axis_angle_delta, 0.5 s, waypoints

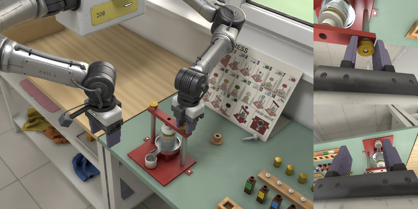R 471 -341 326, 0 0 -100, -100 0 0, 60. L 505 -50 205, 0 0 -100, 100 -1 0, 31. Base. Camera 1067 -728 994, -56 54 -63, 68 73 2

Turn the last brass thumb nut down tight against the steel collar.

right position: 0.0 0.0 0.0
left rotation: 0.00 0.00 -1.00 58.0; gripper: 0.0
base: 0.0 0.0 0.0
